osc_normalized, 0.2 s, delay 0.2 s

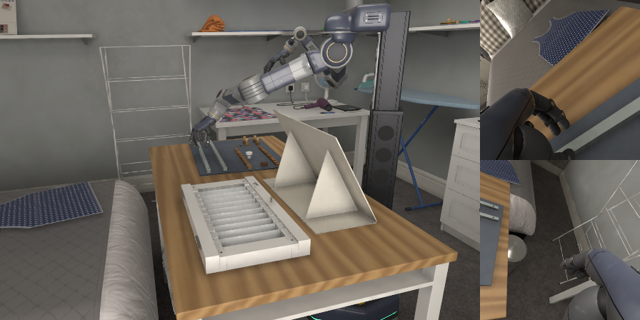R 399 -381 327, 0 0 -100, 100 0 0, 96, tips 15 -12 123, 21 106 124, 4 106 125, -13 107 122, -28 104 102. L 646 85 61, -1 1 -100, -88 -48 0, 25, tips 15 -27 124, 24 -67 126, 7 -67 125, -10 -41 66, -22 -39 60. Base. Camera 32 1495 490, 28 -91 -31, -96 -29 -2

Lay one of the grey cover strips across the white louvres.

[0.000, 0.000, 0.000, 0.000, 0.000, 0.000, -1.00, 0.000, 0.000, 0.000, 0.000, 0.000, 0.000, 0.000, 0.000, 0.000, 0.000, 0.000, 0.000, 0.000, 0.000, 0.000, 0.000, -0.001, -0.055, 0.000, 0.000, 0.000, 0.48, 0.000, 0.000, 0.000, 0.000, 0.000, 0.000, 0.000, 0.000, 0.000, 0.000, 0.000, 0.000, 0.000, 0.000, 0.000, 0.000, 0.000, 0.000]
